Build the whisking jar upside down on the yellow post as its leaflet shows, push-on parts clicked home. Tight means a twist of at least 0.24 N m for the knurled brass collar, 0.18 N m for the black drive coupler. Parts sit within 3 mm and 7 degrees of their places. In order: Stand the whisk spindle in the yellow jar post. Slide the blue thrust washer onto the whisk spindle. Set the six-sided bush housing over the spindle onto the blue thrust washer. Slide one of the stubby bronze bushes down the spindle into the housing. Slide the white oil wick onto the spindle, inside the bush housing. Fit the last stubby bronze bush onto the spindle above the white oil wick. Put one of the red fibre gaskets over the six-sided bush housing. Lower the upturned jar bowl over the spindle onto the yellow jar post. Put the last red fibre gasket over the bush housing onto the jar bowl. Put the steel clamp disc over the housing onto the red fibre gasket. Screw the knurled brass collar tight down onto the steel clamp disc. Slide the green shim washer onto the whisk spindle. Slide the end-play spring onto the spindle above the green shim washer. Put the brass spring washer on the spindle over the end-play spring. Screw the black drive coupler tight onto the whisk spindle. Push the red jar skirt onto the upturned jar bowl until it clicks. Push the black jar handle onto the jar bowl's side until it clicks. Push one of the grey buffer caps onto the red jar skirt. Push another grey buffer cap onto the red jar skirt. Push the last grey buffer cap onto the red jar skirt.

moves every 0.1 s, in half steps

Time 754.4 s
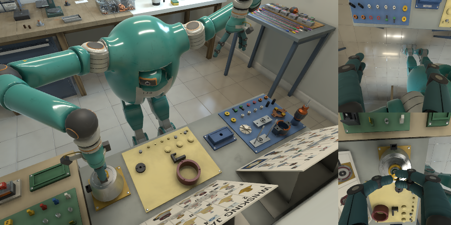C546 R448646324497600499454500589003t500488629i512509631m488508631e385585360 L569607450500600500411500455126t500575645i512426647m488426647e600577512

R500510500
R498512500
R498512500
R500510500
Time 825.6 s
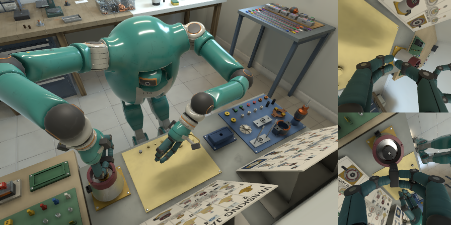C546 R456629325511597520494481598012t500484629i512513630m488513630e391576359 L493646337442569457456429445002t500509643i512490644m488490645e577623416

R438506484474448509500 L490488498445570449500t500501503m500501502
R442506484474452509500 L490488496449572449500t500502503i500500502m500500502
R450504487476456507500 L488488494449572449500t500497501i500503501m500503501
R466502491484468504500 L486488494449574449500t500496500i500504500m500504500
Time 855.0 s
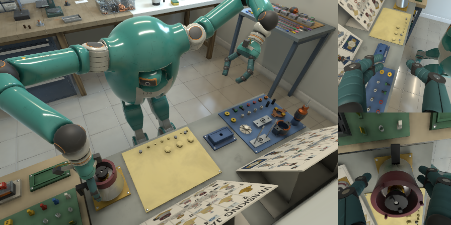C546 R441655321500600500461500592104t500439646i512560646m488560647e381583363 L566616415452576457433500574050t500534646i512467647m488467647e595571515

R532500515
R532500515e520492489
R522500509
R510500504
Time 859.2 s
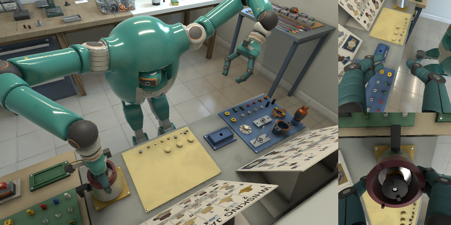C546 R447655324500600500451500587086t500449646i512552647m488552646e385582361 L566616415452576457433500574050t500534646i512467647m488467647e595571515

hold
R500502498500490500500
hold
hold
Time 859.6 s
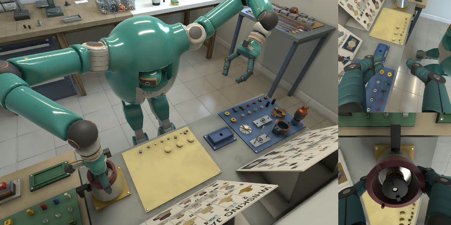C546 R447655324500600500450500587086t500449646i512552647m488552646e385582361 L566616415452576457433500574050t500534646i512467647m488467647e595571515

hold
hold
hold
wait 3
R500500498500498502500
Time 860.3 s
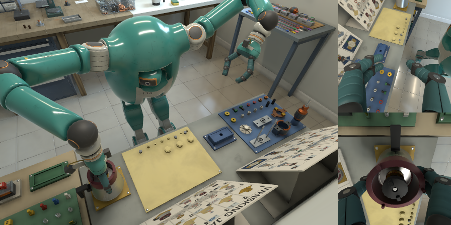C546 R447655324500600500450500586086t500448646i512552647m488552646e385582361 L566616415452576457433500574050t500534646i512467647m488467647e595571515

R500500498500504502500
R500502498500506500500
R500502498500508500500
R500500498500510500500
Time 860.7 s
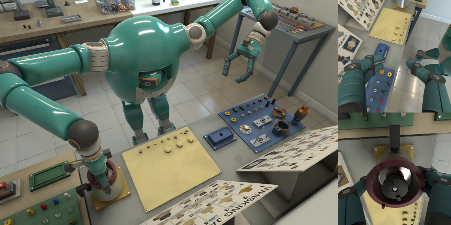C546 R447655324500600500455500589086t500448646i512552647m488552646e385582361 L566616415452576457433500574050t500534646i512467647m488467647e595571515

R500500500500510500500
R500502500500510500500
R500502498500512500500
R500500498500512500500
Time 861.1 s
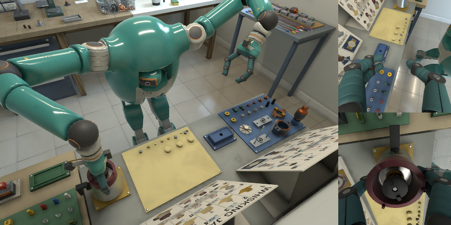C546 R447655324500600500462500593086t500448646i512552647m488552646e385582361 L566616415452576457433500574050t500534646i512467647m488467647e595571515

R500500498500512500500
R500502498500512500500
R500502498500514500500
hold
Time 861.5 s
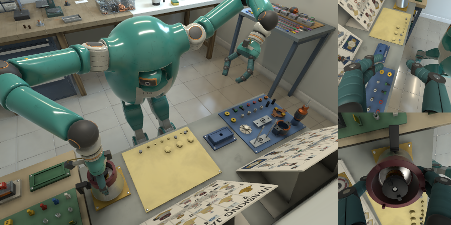C546 R447655324499600500468500595086t500448646i512552647m488552646e385582361 L566616415452576457433500574050t500534646i512467647m488467647e595571515

hold
hold
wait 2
R500500498500500500500
R500500498500494500500
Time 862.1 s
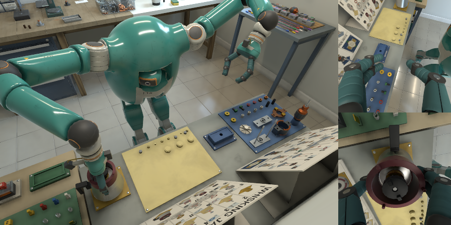C546 R447655324499600500466500594086t500448646i512552647m488552646e385582361 L566616415452576457433500574050t500534646i512467647m488467647e595571515

R500502498500490500500
R500502498500488500500
R500500498500486500500
R500500500502486500500
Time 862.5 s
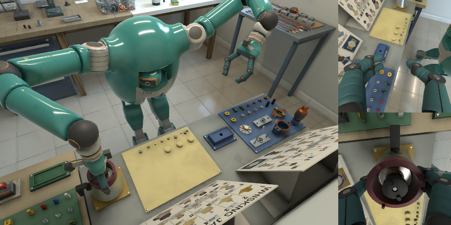C546 R447655324499600500457500590086t500448646i512552647m488552646e385582361 L566616415452576457433500574050t500534646i512467647m488467647e595571515

R500502500502488500500
R500502498500488500500
R500502498500488500500
R500502498500488500500
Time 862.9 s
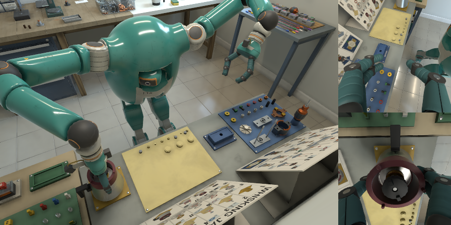C546 R447655324500600500451500587086t500449646i512552647m488552646e385583361 L566616415452576457433500574050t500534646i512467647m488467647e595571515

R500502498500490500500
R500502498500488500500
hold
R500500498500490500500
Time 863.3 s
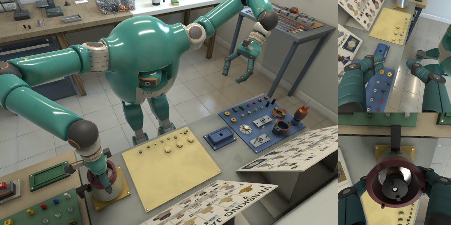C546 R447655324500600500448500585086t500449646i512552647m488552646e385583361 L566616415452576457433500574050t500534646i512467647m488467647e595571515

hold
hold
R500502498500496500500
R500502498500500500500
